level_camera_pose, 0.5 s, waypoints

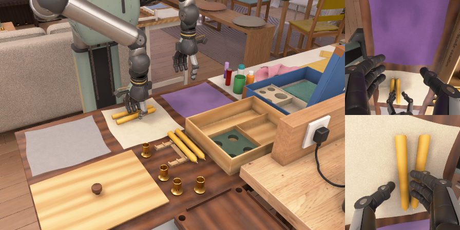R -139 672 1042, -10 98 14, -56 -17 81, 28, tips 0 -24 145, 23 24 146, 0 22 147, -23 24 146. L 61 550 1159, 0 100 0, 50 0 -86, 70, tips 0 45 145, 23 -42 147, 0 -42 147, -23 -42 147. Base. Camera 1505, 0 55 84, 100 0 0
R465668511490598514444483581028t500500500i500500500m500500500r500500500 L515637540500600500550500414070t500500500i500500500m500500500r500500500 B500500500

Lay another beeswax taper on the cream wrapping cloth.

R468654506491599514444483581030t500499500i500501500 L515637540500600500550500414071i500499500m500499500r500499500
